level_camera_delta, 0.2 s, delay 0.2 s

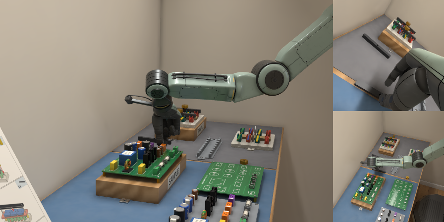R -2 424 1452, 2 100 4, 29 -5 96, 10, tips 20 35 148, 21 76 150, 8 53 90, -13 48 79. Base. Camera 1320, 0 21 98, 100 -2 0

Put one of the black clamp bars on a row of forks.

R499514498500500500499t500500500i500500500m500500500r500500499 B500500500
